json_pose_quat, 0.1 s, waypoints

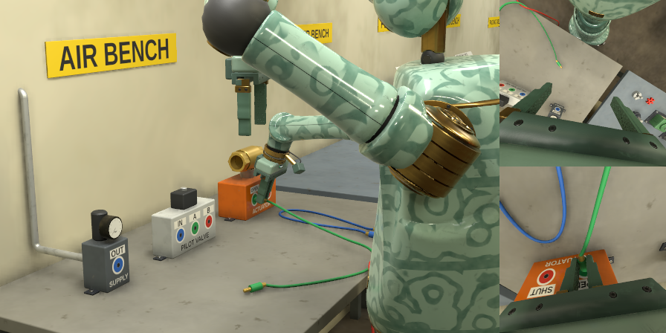R 485 -659 917, 30 -10 -95, 27 96 -2, 14. L 357 -2 1231, 0 0 -100, 0 100 0, 110. Base. Camera 69 1239 1434, 23 -95 -22, -97 -23 -1
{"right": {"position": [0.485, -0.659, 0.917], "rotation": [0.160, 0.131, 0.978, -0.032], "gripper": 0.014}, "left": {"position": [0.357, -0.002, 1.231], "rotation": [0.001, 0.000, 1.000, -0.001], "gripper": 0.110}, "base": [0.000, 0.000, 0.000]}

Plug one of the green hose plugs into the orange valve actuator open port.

{"right": {"position": [0.497, -0.662, 0.917], "rotation": [0.173, 0.134, 0.975, -0.034], "gripper": 0.000}, "left": {"position": [0.360, -0.004, 1.230], "rotation": [0.000, 0.000, 1.000, 0.000]}, "base": [0.000, 0.000, 0.001]}
